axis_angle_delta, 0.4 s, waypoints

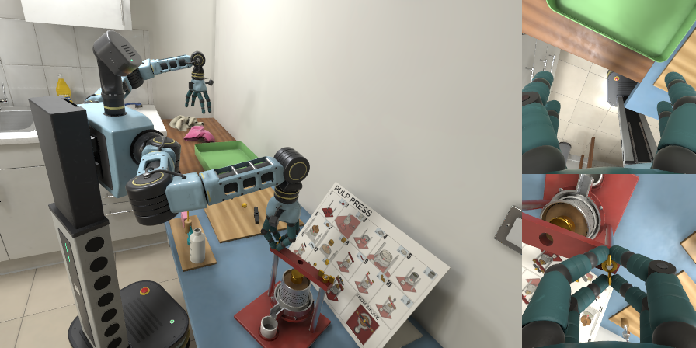R 166 -617 1014, 0 0 -100, -34 94 0, 0, tips 18 -6 130, 19 7 131, -19 8 131, -19 -6 130. L 536 199 1132, 0 0 -100, 0 -100 0, 112, tips 19 66 131, 19 -66 131, -19 -66 131, -19 66 131. Base. Camera -354 -947 1508, 70 56 -45, 66 -75 10

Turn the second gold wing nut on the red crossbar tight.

right position: 0.1 0.0 0.0; rotation: -0.01 0.00 -1.00 26.7; thumb: 0.0 2.2 -1.4; index: 0.0 -3.0 -2.2; middle: 0.0 -3.1 -2.2; ring: 0.0 3.0 -2.1
left position: 0.0 0.0 0.0
base: 0.0 0.0 0.0
